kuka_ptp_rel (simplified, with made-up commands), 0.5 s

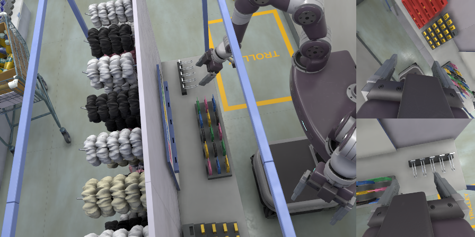R joints 20 22 33 113 -19 -25 0, 473 -306 119, 59 -7 -81, -2 -100 7, 94. L joints 45 -13 -7 131 0 46 0, 272 396 391, 28 27 -92, 71 -71 0, 94. Torso joints 638. Base. Camera 551 585 1246, 4 -51 -86, -99 12 -12

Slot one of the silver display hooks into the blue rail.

R: PTP_REL {A1 6.41, A2 5.55, A3 5.37, A4 -4.59, A5 -9.39, A6 -26.88, A7 3.54}
